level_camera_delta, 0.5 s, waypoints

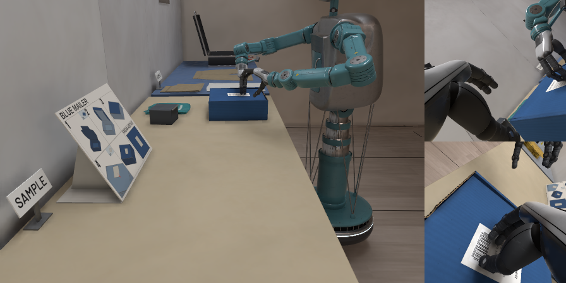R 156 389 1856, 1 100 4, -12 4 -99, 31, tips 15 24 125, 21 70 125, 4 70 126. L 163 318 1621, -52 67 53, 48 74 -47, 80, tips 15 1 124, 21 -94 126, 4 -94 125. Base. Camera 503, -1 34 94, 100 2 0

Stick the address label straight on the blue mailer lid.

R511509500500500500499t500500500i500500501m500500500 L500500500500500500499t500499500i500500500m500500500 B500500500
